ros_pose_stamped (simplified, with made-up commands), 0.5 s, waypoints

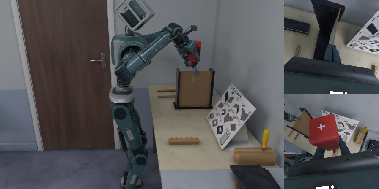R 370 -410 531, 58 41 -70, 58 -82 0, 42. L 512 103 295, 52 0 -85, 0 -100 1, 3. Base. Camera 76 -1696 829, 2 93 -36, 100 -2 -1
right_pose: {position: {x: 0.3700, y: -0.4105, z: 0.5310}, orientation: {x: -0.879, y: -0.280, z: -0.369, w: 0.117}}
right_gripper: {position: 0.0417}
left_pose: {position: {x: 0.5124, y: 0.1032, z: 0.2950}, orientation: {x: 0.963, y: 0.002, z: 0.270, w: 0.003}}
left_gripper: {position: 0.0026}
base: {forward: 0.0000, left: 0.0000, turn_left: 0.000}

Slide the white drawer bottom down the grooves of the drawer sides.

right_pose: {position: {x: 0.3695, y: -0.4101, z: 0.5320}, orientation: {x: -0.878, y: -0.280, z: -0.369, w: 0.117}}
right_gripper: {position: 0.0320}
left_pose: {position: {x: 0.5128, y: 0.1022, z: 0.2897}, orientation: {x: 0.963, y: 0.002, z: 0.269, w: 0.002}}
left_gripper: {position: 0.0005}
base: {forward: -0.0002, left: 0.0000, turn_left: 0.000}
